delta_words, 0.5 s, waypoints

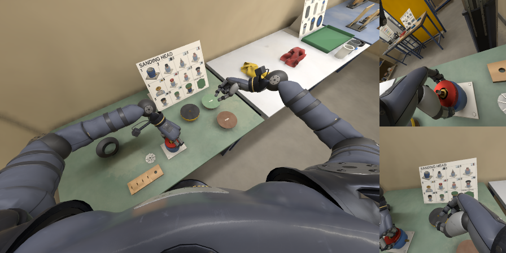R 135 447 409, -67 68 -29, -39 0 92, 5, tips 16 33 125, 16 62 125, 7 44 75, -10 40 66, -21 39 60. L -90 602 248, -1 100 1, -87 -1 50, 63, tips 16 -5 124, 24 -82 125, 7 -83 125, -10 -41 57, -22 -41 52. Base. Camera 690, 0 87 49, 100 0 0

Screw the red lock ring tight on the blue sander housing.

R right 1 down 1 tipaway 0 open 1t500500500i500500501m500500500r500501499l500500500 L left 2 near 2 cw 59 close 14t499477498i499511499m500511498r499499499l500499498 B500500500
